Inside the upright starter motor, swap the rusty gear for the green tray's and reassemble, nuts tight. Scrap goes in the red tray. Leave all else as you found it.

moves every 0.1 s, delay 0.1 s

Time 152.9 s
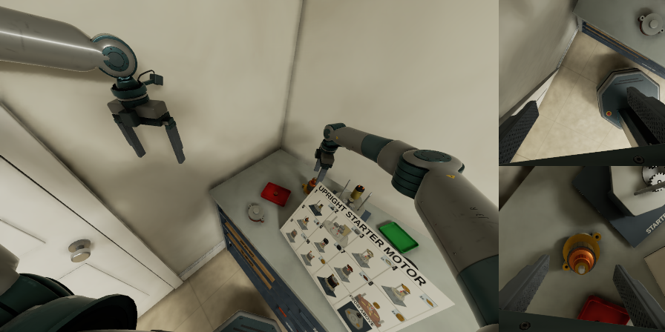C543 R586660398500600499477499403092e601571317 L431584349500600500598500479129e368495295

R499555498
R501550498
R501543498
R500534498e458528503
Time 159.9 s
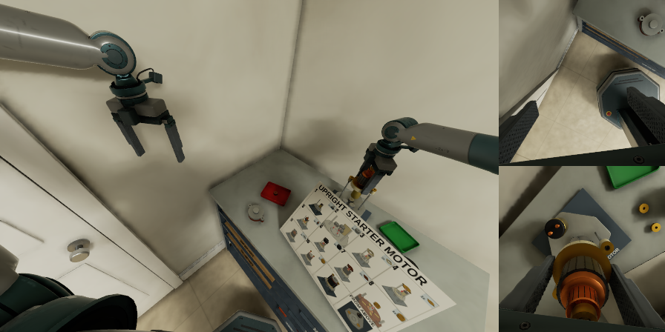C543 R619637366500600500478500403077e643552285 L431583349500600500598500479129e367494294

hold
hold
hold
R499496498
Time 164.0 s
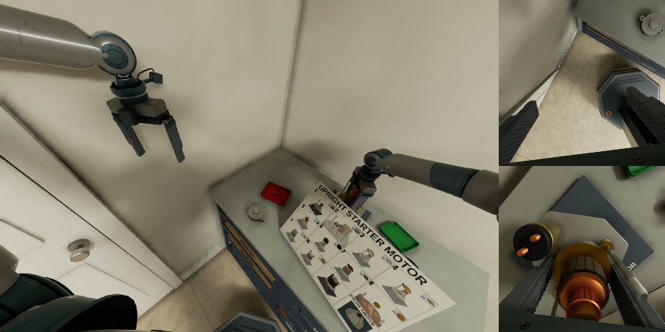C543 R619668366500600500477500403078e639568289 L431583349500600500598500479129e368494295

hold
hold
hold
hold
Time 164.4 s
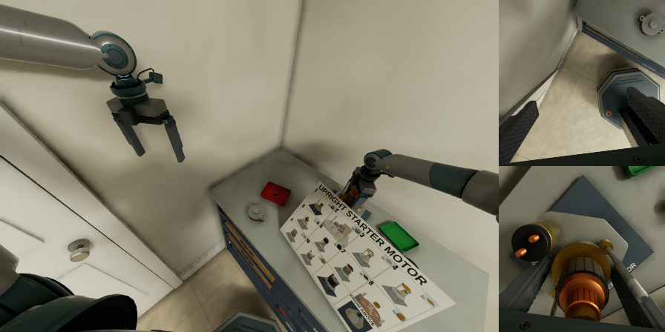C543 R619668366500600500477500403088e639569289 L431583349500600500598500479129e368495295

hold
hold
R500499499
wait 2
R500498499
R500488499
R500476499
R500462499
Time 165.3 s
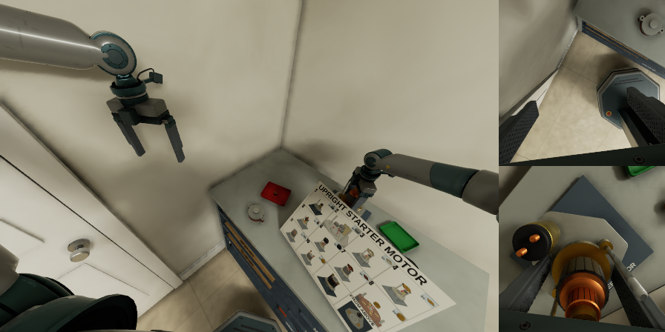C543 R619667366500600499477499403088e639568289 L431583349500600500598500479129e368495295

R500454499
R500449498
R500446499
R500445499
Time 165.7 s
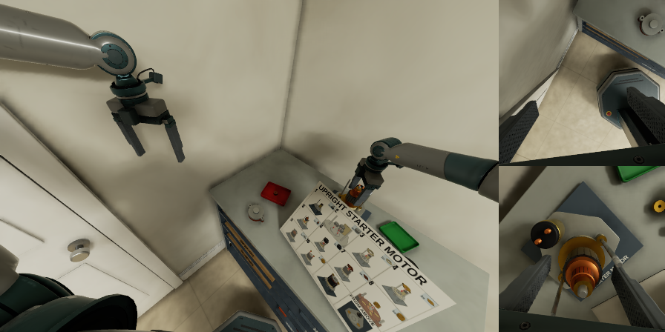C543 R619654366500600500477500403088e641562287 L431583349500600500598500479129e368495295

R500445498
R501447495
R504450489500501500503e507473490
R510464472
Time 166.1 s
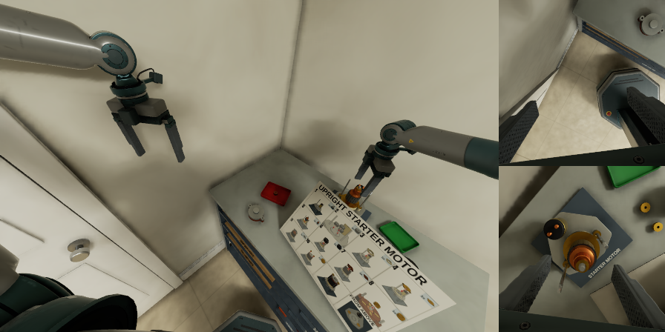C543 R619637366500600500477500403088e643554285 L431583349500600500598500479129e368495295

R517479453500502500500
R523493438500502500500
R526501431500502500500
R527510430500502501500
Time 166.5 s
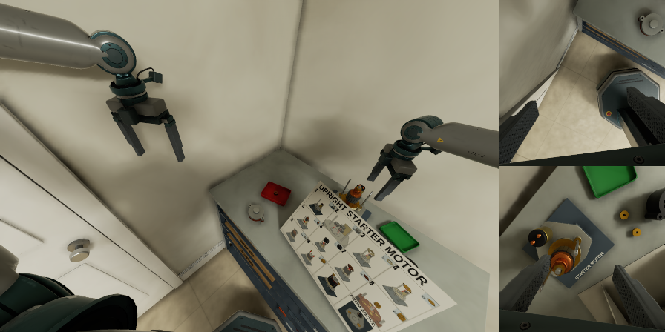C543 R624630352501600500475501403091e651548275 L431583349500600500598500479129e368494295

R526518432499502501500
R524529435499503501500
R522537439499503500500
R520544442e514514453
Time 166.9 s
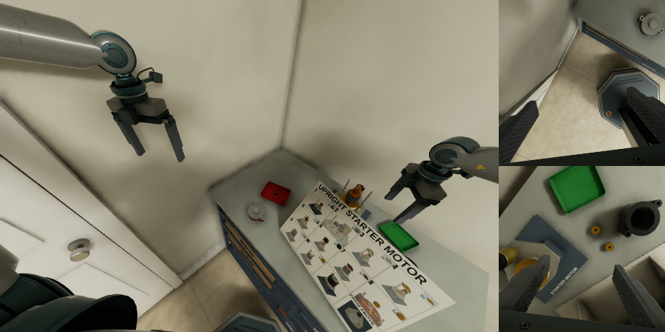C543 R632636332500600501473500404091e660551255 L431583350500600500598500479129e368494295

R520546444500502500500
R519548445500502500500
R520548445500503500500
R519548446
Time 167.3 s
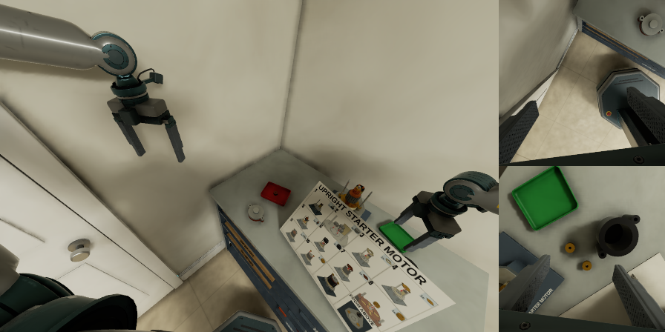C543 R638651315500600500470500405091e664556240 L431583350500600500598500479129e368495295

R518545449500502500500
R515537458500502500500
R511527468
R506515481
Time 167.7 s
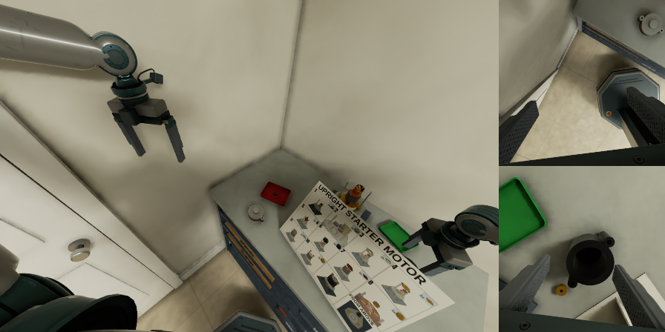C543 R644665300500600500468500405091e665560227 L431583350500600500598500479129e368495296

hold
R500502496
hold
hold
